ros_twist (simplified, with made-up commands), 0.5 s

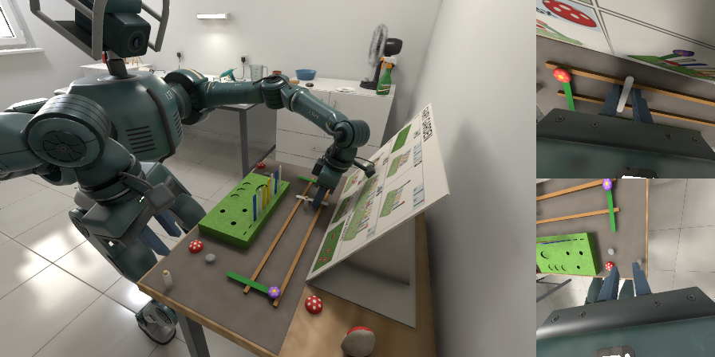R 401 -262 132, 10 26 -96, 16 -96 -24, 24. L 557 102 16, -26 0 -97, 3 -100 0, 23. Base. Camera 671 -448 432, -37 76 -54, 90 44 0

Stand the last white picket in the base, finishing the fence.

right_twist: {linear: {x: 0.000, y: 0.000, z: 0.000}, angular: {x: 0.00, y: 0.00, z: 0.00}}
right_gripper: {position: 0.024}
left_twist: {linear: {x: 0.000, y: 0.000, z: 0.001}, angular: {x: 0.00, y: 0.00, z: 0.00}}
left_gripper: {position: 0.000}
cmd_vel: {linear: {x: 0.000, y: 0.000}, angular: {z: 0.000}}
